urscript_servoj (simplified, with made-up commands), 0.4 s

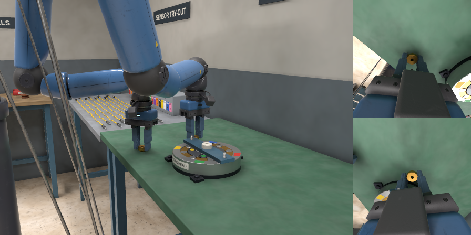R joints -33 20 76 0 -96 -62, 480 45 906, 0 0 -100, 100 9 0, 29. L joints -23 -16 112 0 -97 59, 316 113 879, 0 0 -100, 59 -81 0, 29. Torso joints 799. Base. Camera -86 -719 1188, 53 82 -23, 84 -54 0
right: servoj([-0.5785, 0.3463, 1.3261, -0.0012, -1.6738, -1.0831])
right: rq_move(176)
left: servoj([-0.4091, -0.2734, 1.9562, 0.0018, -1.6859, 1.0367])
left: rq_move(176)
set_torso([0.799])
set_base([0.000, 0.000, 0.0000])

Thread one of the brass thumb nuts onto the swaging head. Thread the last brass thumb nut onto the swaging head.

right: servoj([-0.4467, 0.1877, 1.7071, 0.0018, -1.8956, -1.7016])
right: rq_move(255)
left: servoj([-0.4104, -0.2730, 1.9565, 0.0013, -1.6867, 1.0380])
left: rq_move(254)
set_base([0.000, 0.000, -0.0002])
